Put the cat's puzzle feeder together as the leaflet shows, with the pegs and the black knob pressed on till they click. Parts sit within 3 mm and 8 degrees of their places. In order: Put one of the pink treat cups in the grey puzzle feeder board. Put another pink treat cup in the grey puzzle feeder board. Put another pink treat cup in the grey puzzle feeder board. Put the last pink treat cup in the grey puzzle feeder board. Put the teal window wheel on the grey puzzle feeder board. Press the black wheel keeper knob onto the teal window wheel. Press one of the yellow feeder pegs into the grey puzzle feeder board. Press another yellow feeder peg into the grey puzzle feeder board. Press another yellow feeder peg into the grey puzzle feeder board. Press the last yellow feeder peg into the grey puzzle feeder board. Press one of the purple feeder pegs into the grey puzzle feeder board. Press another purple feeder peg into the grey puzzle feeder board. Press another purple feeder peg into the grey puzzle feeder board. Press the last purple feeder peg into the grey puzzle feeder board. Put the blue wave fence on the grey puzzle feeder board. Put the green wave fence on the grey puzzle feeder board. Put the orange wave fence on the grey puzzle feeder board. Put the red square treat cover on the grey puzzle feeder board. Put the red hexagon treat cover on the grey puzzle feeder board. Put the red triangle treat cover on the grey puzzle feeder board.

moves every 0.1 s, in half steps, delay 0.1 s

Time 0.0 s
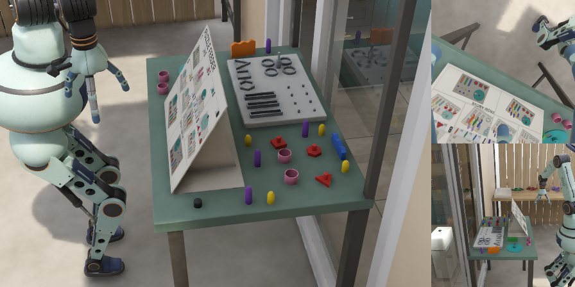C538 R420676524499600500485500599142t500418647i571541647m429541647e390568591

hold
B501499500
B503495500
B505490499
B507485499
B510480499
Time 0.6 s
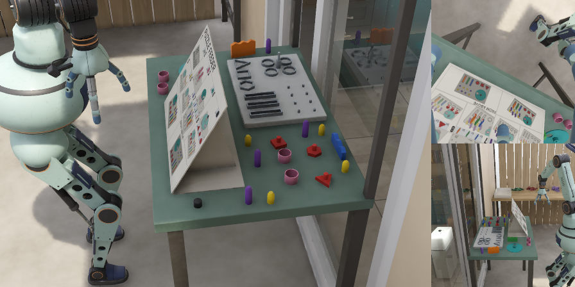C538 R421676523500600500485500599142t500418647i571541647m429541647e392568589

B513476498
B515472498
B516469498
B517467498
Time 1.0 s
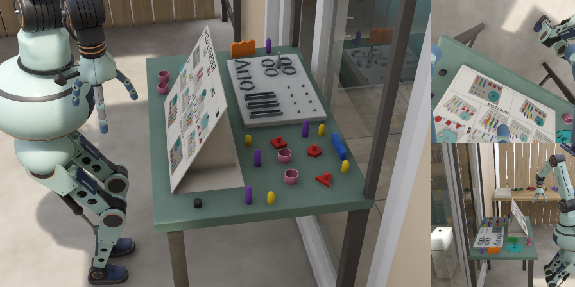C538 R428676513500600500486500599142t500418647i571541647m429541647e398568579

B518465498
B518465498
B518464497
B518464497
